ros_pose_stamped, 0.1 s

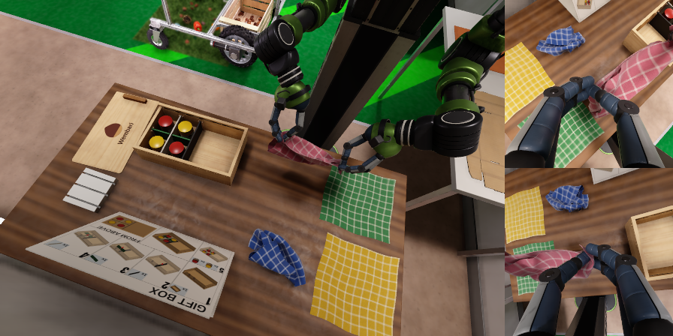R 404 -181 269, 48 10 -87, -7 -99 -15, 0, tips 0 -5 146, 12 4 147, -12 7 147. L 430 5 269, 41 -41 -82, -69 -72 1, 0, tips 0 4 145, 12 -1 147, -12 -6 146. Base. Camera 777 -179 813, -41 -8 -91, -34 94 7
right_pose: {position: {x: 0.4037, y: -0.1807, z: 0.2690}, orientation: {x: -0.965, y: 0.054, z: -0.247, w: 0.066}}
right_gripper: {position: 0.0000}
right_thumb: {thumb_x: 0.0000, thumb_y: -0.0052, thumb_z: 0.1461}
right_index: {index_x: 0.0115, index_y: 0.0041, index_z: 0.1475}
right_middle: {middle_x: -0.0115, middle_y: 0.0066, middle_z: 0.1469}
left_pose: {position: {x: 0.4295, y: 0.0051, z: 0.2689}, orientation: {x: 0.884, y: -0.356, z: 0.278, w: 0.118}}
left_gripper: {position: 0.0000}
left_thumb: {thumb_x: 0.0000, thumb_y: 0.0037, thumb_z: 0.1445}
left_index: {index_x: 0.0115, index_y: -0.0006, index_z: 0.1467}
left_middle: {middle_x: -0.0115, middle_y: -0.0058, middle_z: 0.1459}
base: {forward: 0.0000, left: 0.0000, turn_left: 0.000}

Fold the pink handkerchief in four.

right_pose: {position: {x: 0.4041, y: -0.1809, z: 0.2719}, orientation: {x: -0.965, y: 0.054, z: -0.249, w: 0.065}}
right_thumb: {thumb_x: 0.0000, thumb_y: 0.0122, thumb_z: 0.1372}
right_index: {index_x: 0.0115, index_y: -0.0103, index_z: 0.1407}
right_middle: {middle_x: -0.0115, middle_y: -0.0063, middle_z: 0.1411}
left_pose: {position: {x: 0.4297, y: 0.0056, z: 0.2725}, orientation: {x: 0.882, y: -0.355, z: 0.285, w: 0.121}}
left_thumb: {thumb_x: 0.0000, thumb_y: -0.0098, thumb_z: 0.1374}
left_index: {index_x: 0.0115, index_y: 0.0115, index_z: 0.1403}
left_middle: {middle_x: -0.0115, middle_y: 0.0045, middle_z: 0.1414}
base: {forward: 0.0000, left: 0.0001, turn_left: 0.000}
